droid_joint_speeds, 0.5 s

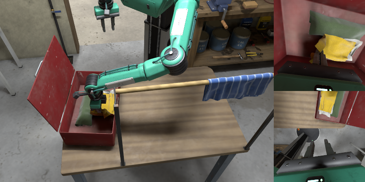R joints 88 22 -84 131 -88 95 55, 354 -25 365, 1 -1 -100, 81 -59 1, 35. L joints 71 24 -99 76 79 -70 -1, 633 114 84, -3 -2 -100, -83 -56 3, 2. Torso joints 811. Base. Camera 1095 692 1091, -52 -38 -77, -59 81 0

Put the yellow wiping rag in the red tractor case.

[0.00, 0.00, 0.00, 0.00, 0.00, 0.00, 0.00, 0.68, 0.01, 0.01, 0.01, 0.10, -0.01, -0.03, 0.09, 0.97, 0.000, 0.000, 0.000, 0.000]
